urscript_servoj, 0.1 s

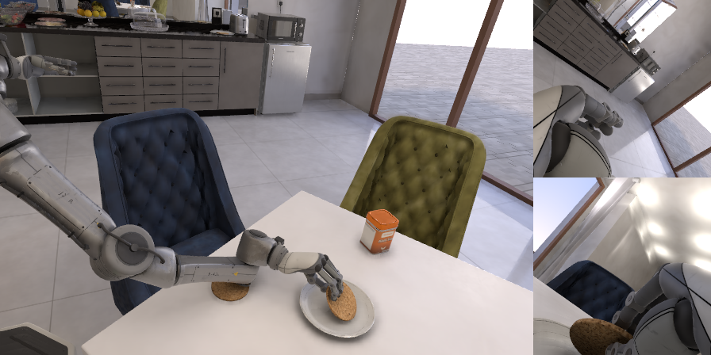R joints 5 43 7 45 -53 -62 115, 385 -926 796, -8 -76 -64, -7 -64 77, 2, tips 17 42 133, 25 60 135, 7 60 134, -11 58 131. L joints 30 21 -39 140 -16 -85 132, 579 59 1143, 65 -75 -16, -74 -66 10, 104, tips 9 10 133, 25 -112 135, 6 -113 135, -11 -113 131. Torso joints 721. Camera -301 -941 1454, 83 27 -48, 36 -93 10
servoj([0.0928, 0.7566, 0.1200, 0.7800, -0.9249, -1.0827, 2.0114]) # right
rq_move(250) # right
set_thumb([0.017, 0.042, 0.133]) # right
set_index([0.025, 0.060, 0.135]) # right
set_middle([0.007, 0.060, 0.134]) # right
set_ring([-0.011, 0.058, 0.131]) # right
servoj([0.5177, 0.3665, -0.6823, 2.4352, -0.2750, -1.4903, 2.2981]) # left
rq_move(0) # left
set_thumb([0.009, 0.010, 0.133]) # left
set_index([0.025, -0.112, 0.135]) # left
set_middle([0.006, -0.113, 0.135]) # left
set_ring([-0.011, -0.113, 0.131]) # left
set_torso([0.721])

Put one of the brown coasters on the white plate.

servoj([0.0962, 0.7481, 0.1284, 0.7867, -0.9051, -1.0756, 1.9911]) # right
rq_move(255) # right
set_thumb([0.017, 0.042, 0.132]) # right
set_index([0.025, 0.061, 0.135]) # right
set_middle([0.007, 0.061, 0.134]) # right
set_ring([-0.011, 0.059, 0.131]) # right
